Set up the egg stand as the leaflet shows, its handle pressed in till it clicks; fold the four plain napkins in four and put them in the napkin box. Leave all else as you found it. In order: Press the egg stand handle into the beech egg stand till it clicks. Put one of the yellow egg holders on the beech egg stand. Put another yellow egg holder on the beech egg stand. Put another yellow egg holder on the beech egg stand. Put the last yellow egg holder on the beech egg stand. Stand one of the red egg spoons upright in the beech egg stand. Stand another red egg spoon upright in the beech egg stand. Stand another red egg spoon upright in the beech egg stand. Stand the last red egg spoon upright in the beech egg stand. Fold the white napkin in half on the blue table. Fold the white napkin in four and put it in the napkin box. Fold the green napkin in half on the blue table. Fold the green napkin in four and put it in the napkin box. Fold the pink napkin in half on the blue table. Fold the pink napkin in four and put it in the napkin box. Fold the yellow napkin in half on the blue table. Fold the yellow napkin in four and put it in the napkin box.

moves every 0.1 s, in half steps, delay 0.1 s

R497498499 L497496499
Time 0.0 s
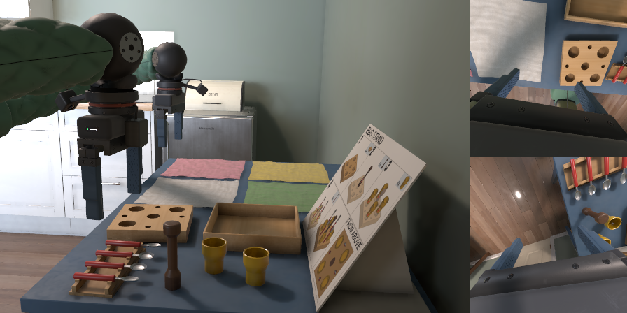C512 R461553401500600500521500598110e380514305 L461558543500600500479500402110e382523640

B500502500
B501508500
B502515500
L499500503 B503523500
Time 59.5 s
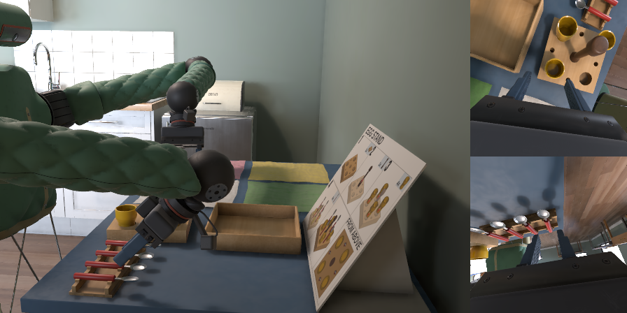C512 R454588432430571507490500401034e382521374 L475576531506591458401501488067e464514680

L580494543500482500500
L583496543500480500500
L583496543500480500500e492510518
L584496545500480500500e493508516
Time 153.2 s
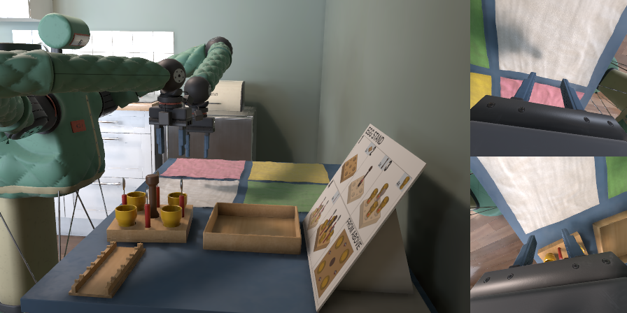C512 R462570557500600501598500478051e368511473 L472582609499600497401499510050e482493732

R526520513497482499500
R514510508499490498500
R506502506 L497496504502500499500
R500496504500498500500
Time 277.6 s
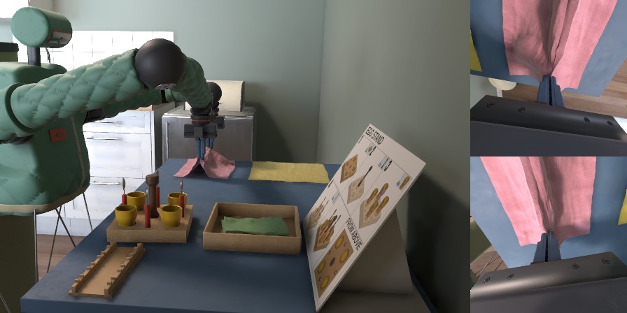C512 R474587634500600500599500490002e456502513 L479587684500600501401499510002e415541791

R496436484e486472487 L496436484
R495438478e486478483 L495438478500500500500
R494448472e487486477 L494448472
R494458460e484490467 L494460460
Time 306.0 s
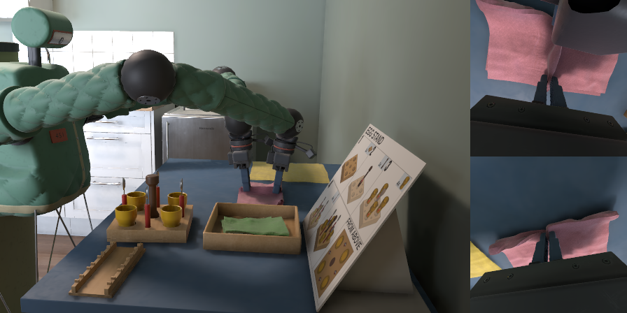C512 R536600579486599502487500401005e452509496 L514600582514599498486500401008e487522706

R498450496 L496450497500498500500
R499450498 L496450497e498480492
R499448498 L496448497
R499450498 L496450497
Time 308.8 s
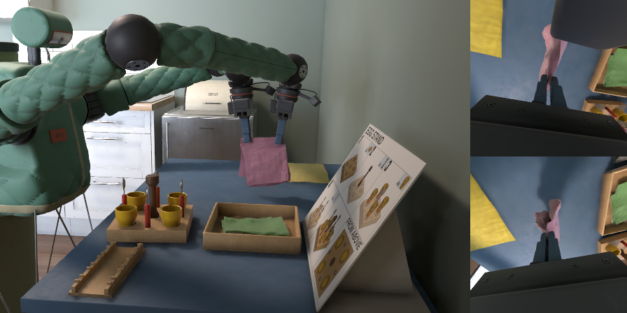C512 R536563575485599501487499401003e445492495 L513563578514599499487500401008e483504703

hold
hold
R498498496 L496498493
R497500490502498499500 L496500489
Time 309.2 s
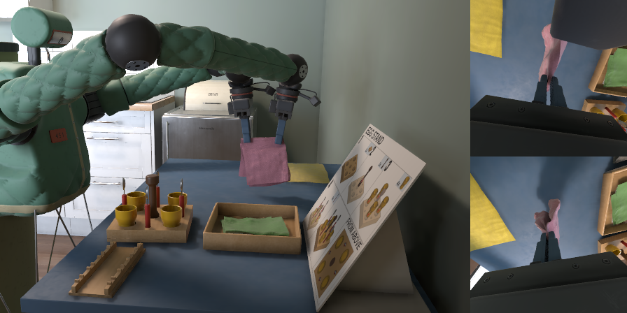C512 R536563575485599501487499401003e445492495 L513563578514599499487500401008e483504703

R497502479 L496502480
R495504471 L496502472497498499500
R495506466 L494504464
R495506462500498500500 L493506463
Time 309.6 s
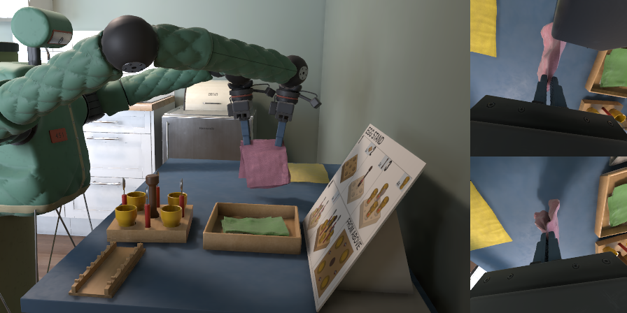C512 R535565570486599502487500401003e443494491 L513564572514599498488499401008e484505698

R494506460502498499500 L494506460500498500500e513508457
R494506460502498499500 L494506460e513510457
R496506459 L493506458497498499500e513512457
R495508462500498500500 L494508460e512514459
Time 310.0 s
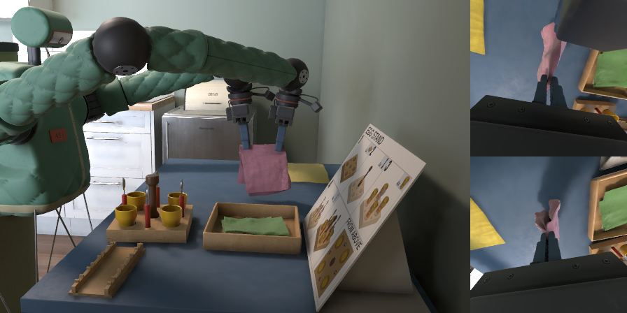C512 R534567561486599502489501401003e441495485 L512566564514599497489499401008e486505690

R494508460 L495508462e511514458
R494506460502498499500 L495508462497498499500e511516458
R495506462 L495506462e510516460
R495506462 L495506462e510516456
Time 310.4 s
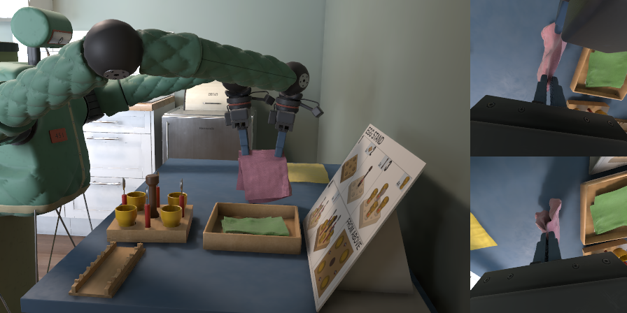C512 R534569552486599503490502401003e438497479 L511569555514599496490497401008e487505683

R495506462500498500500 L495506462e510518456
R495506462 L495506462497498499500e508516457
R495506462502498499500 L495506462
R496506463 L493506463
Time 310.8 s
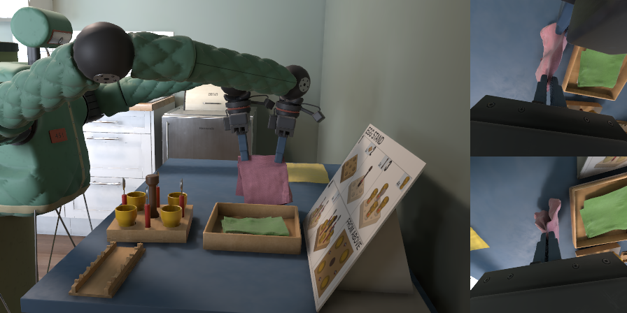C512 R533571544486599504491503400003e435499473 L511571547514599495491497400008e488506674

R495504462502500499500 L495504462
R494504464 L495504462497500499500
R494504464502500499500 L493504463
R494504464502500499500e497516486 L494504464e505514459
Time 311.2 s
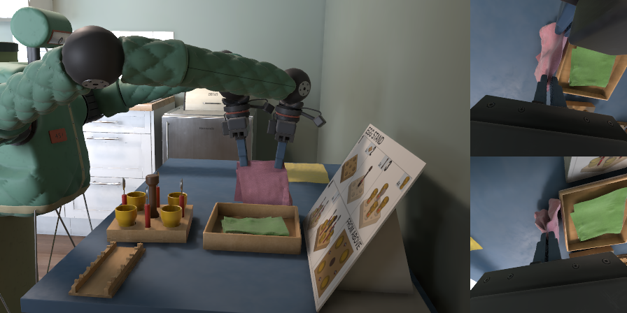C512 R532573535486599505491504400003e431501468 L510572538515599494491496400008e489508667

R495504462502500499500e497516486 L494504464498500501500e502512458
R496504463504500498500e497520486 L493504463
R495508466504500500500 L496508463
R495510466504500500500 L494508464
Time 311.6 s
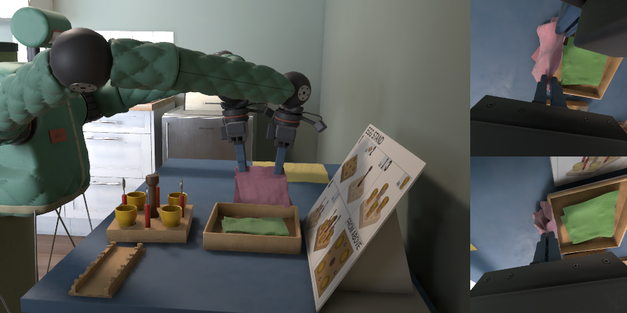C512 R531575527487599508491507401003e428502463 L509574529514599494491495401008e489509658

R495512466506500499500 L495510466
R496512468506500499500 L495512466
R495512466506500499500 L492514465
R496514468506500499500 L493514467
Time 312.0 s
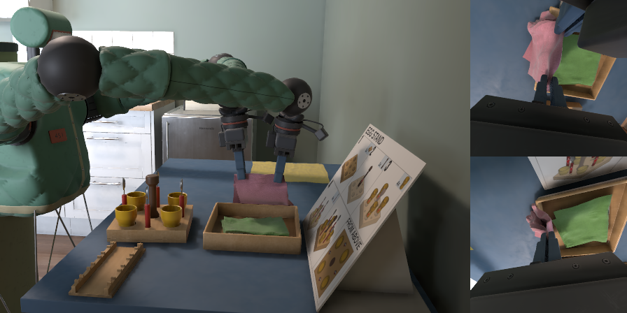C512 R531578519487598512491511401003e424506457 L508577522514599494491495400008e489511651

R494516469509500500500 L493516467e499520457
R495518471509500500500 L496518468
R496520472506500499500 L495518471
R496520472506500499500 L496522472
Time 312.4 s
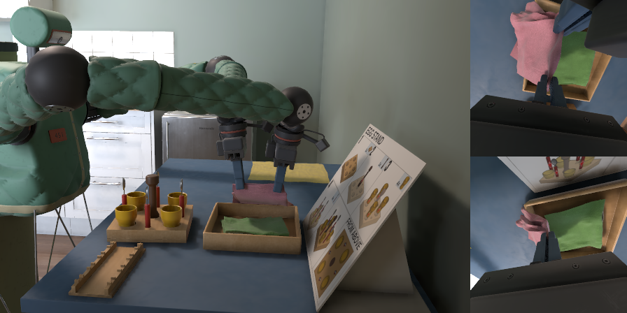C512 R530583512488598518491517402003e421511452 L507582514514599494491495400008e488513643

R496520472508500498500 L495522473502500499500
R495522471509500500500 L494522472
R495520471509500500500 L495518471504500498500
R495518475508500498500 L494518472504500500500
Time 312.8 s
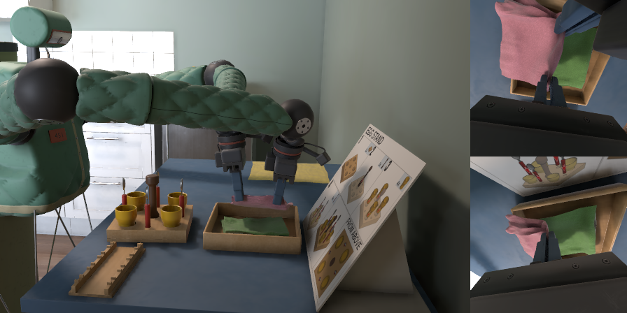C512 R529588506488596525491524403003e418516448 L507587507515599496491497400008e487517635

R496518472508500498500e500528491 L494518472504500500500e489522442
R495518471509500500500e501528493 L495520471506500499500e486520441
R495514471509500500500 L495516471506500499500
R496514468508500498500 L494514469506500499500
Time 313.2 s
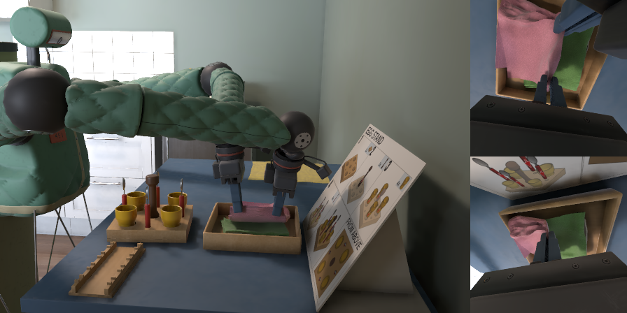C512 R529592499489594531491530405003e415520444 L506592501515599501491502400008e485519626

R495512466508500498500 L495510466504500500500
R495510466506500499500 L495508466504500500500
R496506468504500500500 L494506469504500498500
R495504473 L495502475
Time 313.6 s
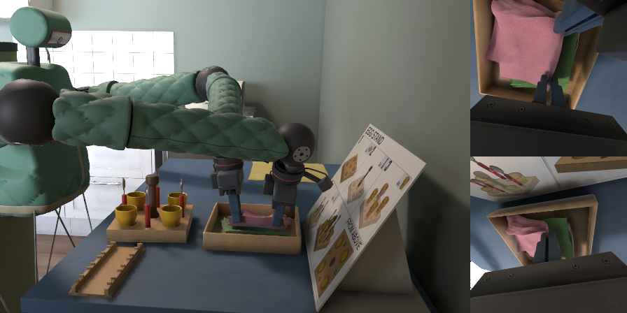C512 R528595491489593536492535407003e412524441 L505595492515599505491506401008e482521616

R495502482 L496500484502500499500
R498498492 L497498490
R499496498
hold
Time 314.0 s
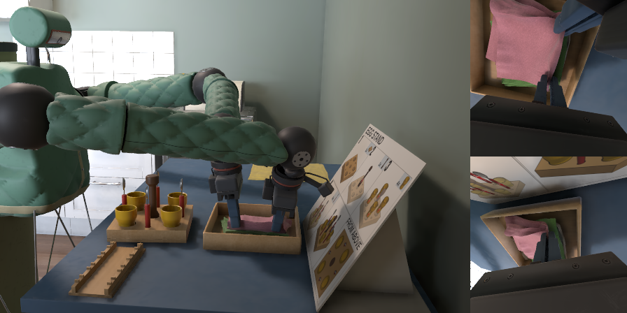C512 R528596488489593536492535407003e411525440 L505595490516599506491507401008e481522612

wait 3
R499496503 L497498504
R500496504
hold
L499496503
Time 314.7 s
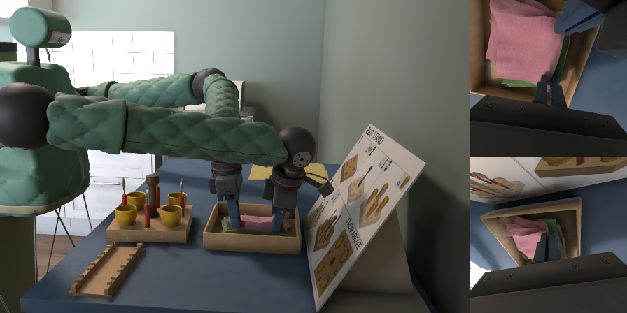C512 R528596489489593536492535407003e411525440 L505596490516599505491507401008e481522613

hold
L497496504
R498492505 L498492505e495504491
R498486508497500499500 L499486510498500501500e498502496
R499476514496500500500 L497476515496500500500
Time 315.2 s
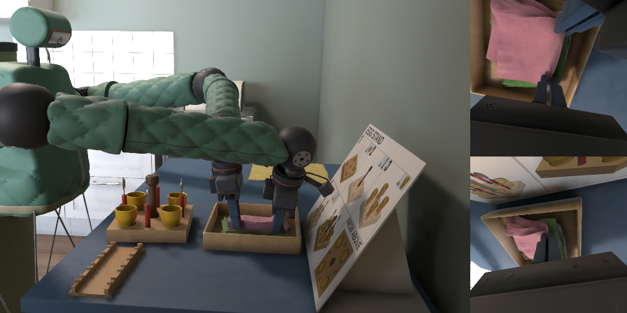C512 R528595489489593535492534406003e411524440 L505594491515599505491506401008e481521614

R499470519493500499500 L498470522
R500462525491500500500 L501464527496502500500
R499458528491500500500e524478523 L500462530495502503500
R500456530491500500500 L501458531494500501500
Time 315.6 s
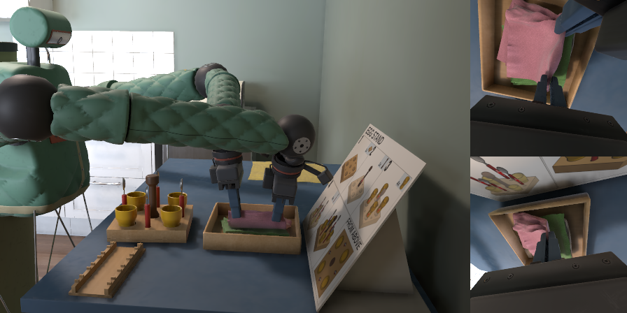C512 R528589493489595530492530405003e413519443 L506589495515599502490504401008e483517621

R500456530491500500500 L501458531494500501500
R501456531492500502500 L500456530494500501500
R501458531492500502500 L500458530
R501460531491500500500 L501462531498500501500e504490523
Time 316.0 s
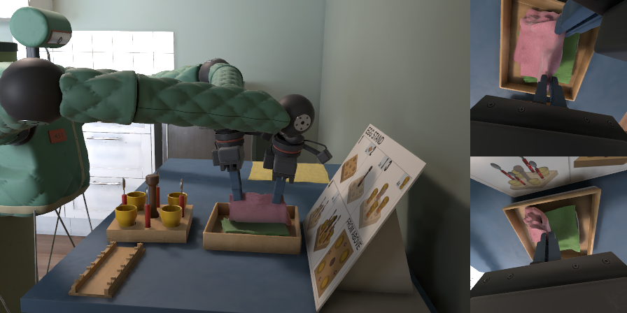C512 R529580500488596524491523403003e415513446 L506579502515599498490499400008e485513630

R500462534493500499500 L502464533497500499500
R501462536493500499500 L501462536496500500500
R502464538492500502500 L502462538
R503464539492500502500 L503464539
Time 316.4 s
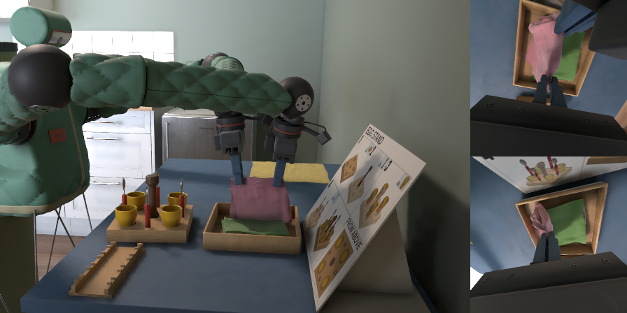C512 R529573506488598519491518402003e418507451 L507573508514599496491497400008e486509638

R502466540493500499500 L502466540
R502468540493500499500e528484535 L502470540e504494528
R502472542494500501500e532484537 L502472542e503494530
R503472546494500501500 L503472546e504496532
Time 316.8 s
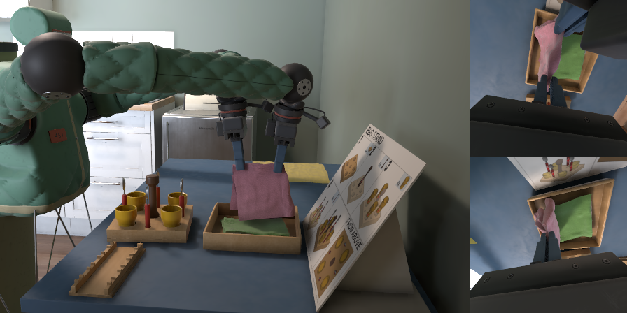C512 R530567514487598513491512401003e421501456 L508567517514599495490497401008e486505647

R503476546493500499500 L503474546
R504478548493500499500 L504474548
R504478548494500501500 L504476548
R504478548494500501500 L504478548502500499500
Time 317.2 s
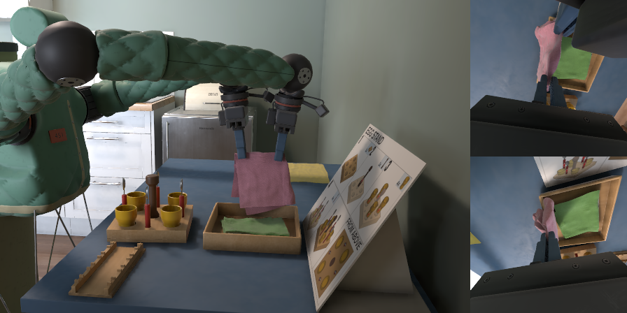C512 R531562524487599509491507401003e426498463 L509562526514599496490497401008e487503656

R504480548494500501500 L503482546
R502484545495500498500 L502488545502500499500e502500529
R499486544495500496500 L502496545501500497500
R501486543496500489500 L501500543501498490500
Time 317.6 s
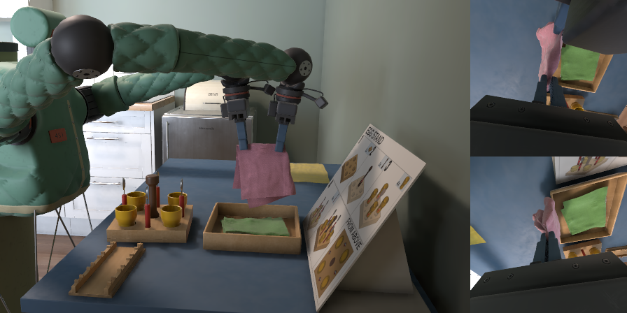C512 R532559534487599504491503400003e429494469 L510559536515599497490498400008e487501665

R502488545495500482500 L503504544501498481500
R502488545494500476500e504484516 L504508541500500475500
R502488540495500471500 L506508540498500471500
R502488533497500470500 L505510534497500470500
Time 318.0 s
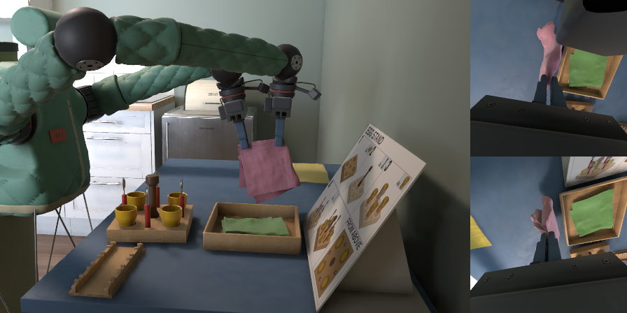C512 R533557543502600500491501400003e427489470 L511561544529596497491500400008e485498673

R501492527496500472500 L506510528498500471500
R502492520497500474500 L506508519500500475500e496494509
R501494518497500474500 L508510518498500476500e497494506
R499494514498500476500 L506510515496500477500
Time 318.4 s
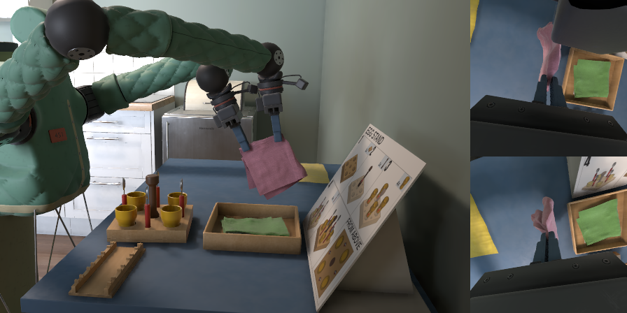C512 R533556548522598498491500400003e424486468 L513564550548588496491500400008e484495677

R499492514498500476500 L507508512496500477500
R500492512496500477500 L508508511498500476500
R499492510497500479500 L508508510498500476500
R499494507497500479500e497498499 L506510506497500479500
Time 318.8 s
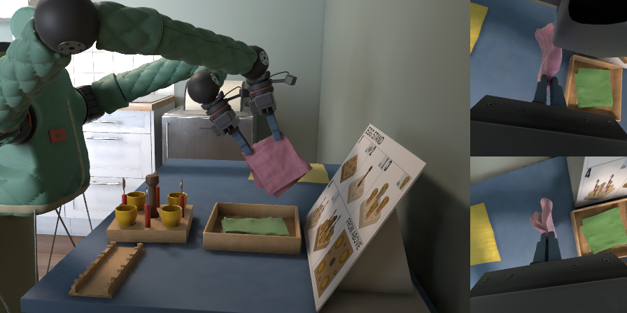C512 R533555550539592496491500400003e420484466 L515566552563578494491500400008e483494678

R500494504498500480500 L505508504499500482500
R498496505499500487500 L505504502499500487500
R497496504499500494500 L504502503498500492500
hold
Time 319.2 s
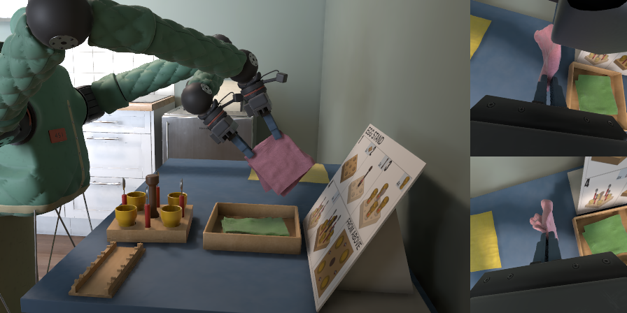C512 R533555551549587496491500400003e418482466 L516568552571570494491500400008e484494677

R499496503499500498500
hold
hold
hold
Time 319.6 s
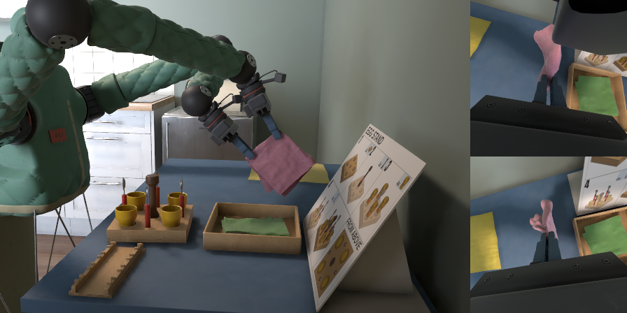C512 R534555551550586495491500400003e418482466 L516569552572569493491500400008e484494677

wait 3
L496496502500500500520
Le502504495
hold
hold
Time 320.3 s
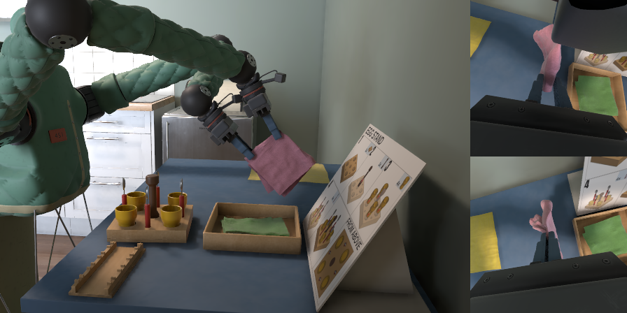C512 R534555551550586495491500400003e418482466 L516568552572569493491500400028e483493677

L499498503
hold
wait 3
L498496501502498499500
L498496501506496499500
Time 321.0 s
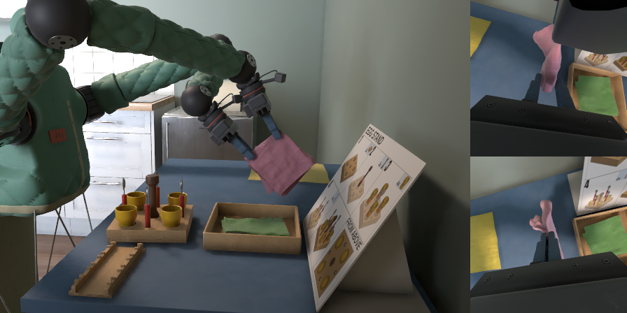C512 R534555551550586495491500400003e418482466 L516568552572569494491500400028e483493676

L498498501512492498500
L498498501517486498503
L498496501520482498500
L498496501523482496500
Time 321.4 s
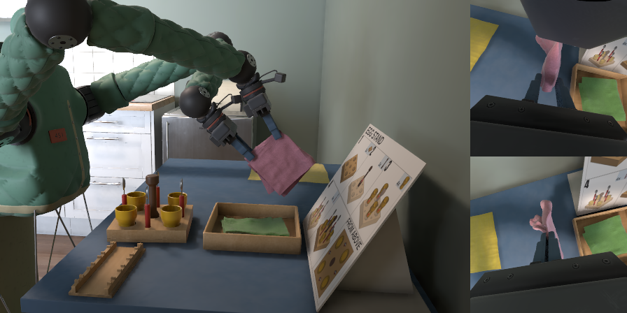C512 R534555551550586495491500400003e418482466 L516569552573568506499510400031e482491667

L498496501526480497500e494490426
L496496502526480497500
L498498501524480498500
L498498501523480496500
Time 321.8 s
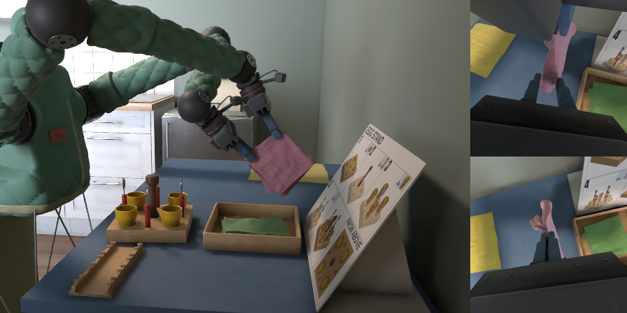C512 R534555551550586495491500400003e418482466 L516569552572564529513528405031e480488653

L498498501521482497500e490502432
L498498501520486498500e482488439
L498496501513490499500e480484447
L497494504508494498500e486488462
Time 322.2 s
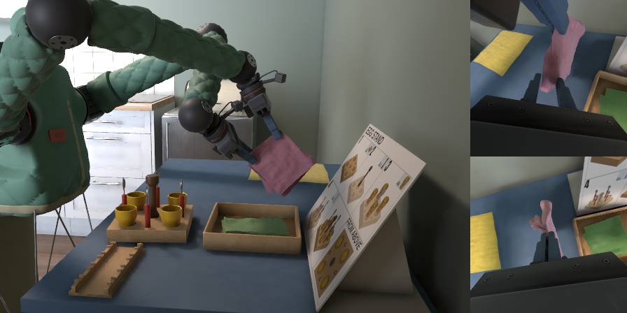C512 R534555551550586495491500400003e418482466 L516569552568557546525542413031e476484641

hold
L499496503500498500500
hold
hold
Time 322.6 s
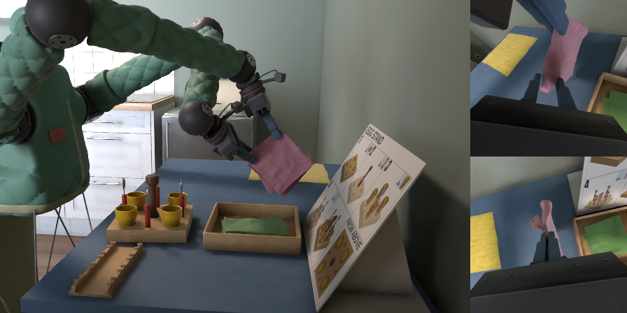C512 R534555551550586495491500400003e418482466 L516569552567556549527544414031e475482639

hold
hold
hold
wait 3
L500500504
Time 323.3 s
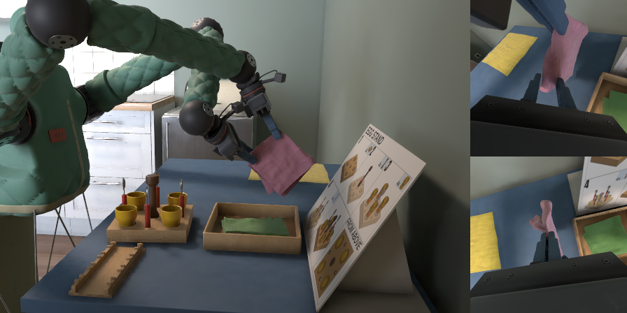C512 R534555551550586495491500400003e418482466 L516569552567556549527544414031e475482639

L504502507500500500491
hold
hold
hold
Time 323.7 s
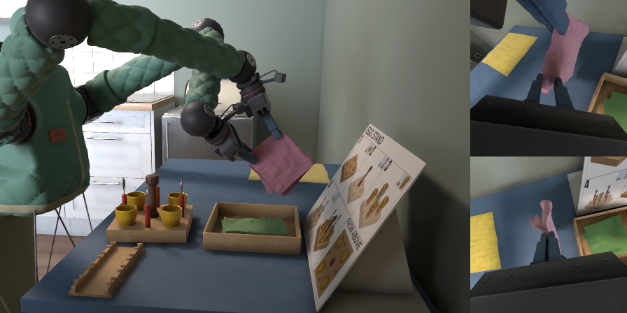C512 R534555551550586495491500400003e418482466 L517569552567556549527544414022e475483639

hold
hold
hold
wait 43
L498496501500500500490
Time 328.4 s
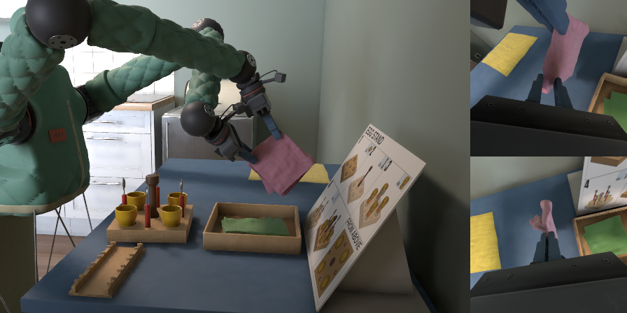C512 R534555551550586495491500400003e418482466 L517569552567556549527544414022e475483639

L498496501500500500490
L499496503500500500490
L497498504
L497498504499500498494
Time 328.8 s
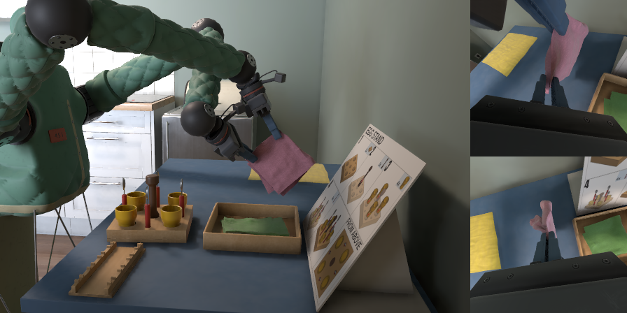C512 R534555551550586495491500400003e418482466 L517569552567556550527544414011e475483639

L498498501499500498494
L498496501
hold
hold
hold
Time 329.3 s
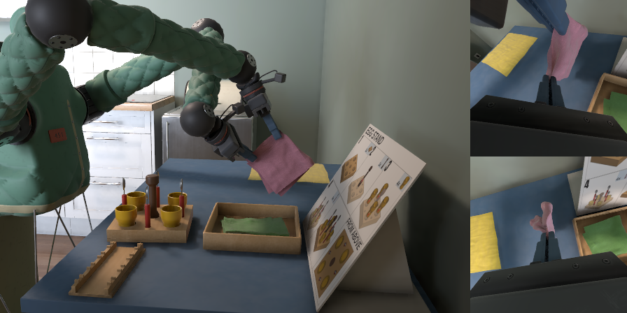C512 R534555551550586495491500400003e418482466 L517569552567555549527544414003e475483639

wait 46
R498496501499498503500 L497496504499502503500
R498498501500498504500 L496496502496504505500
R497498504499500507500 L494492501491504509500
R497500504501500511500 L492490502489506513500e509510525
R499502503501498515500 L492490502486508517500e511510533
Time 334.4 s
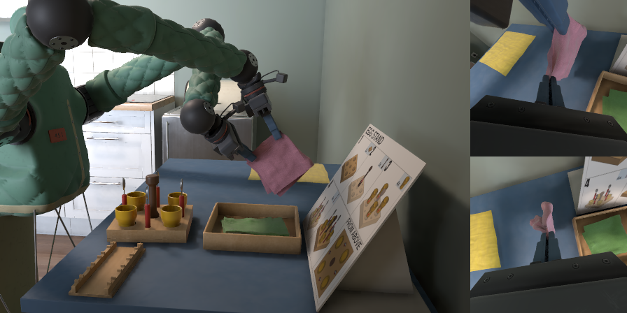C512 R534555551545589496491500400003e419482466 L516568552565562544521541411003e476483644

R498504501501496518500 L489490501486510519500
R497502499501498518500 L490492499486508519500
R497504499502498520500 L490494499484508520500
R497506499502498520500 L490494499484506520500
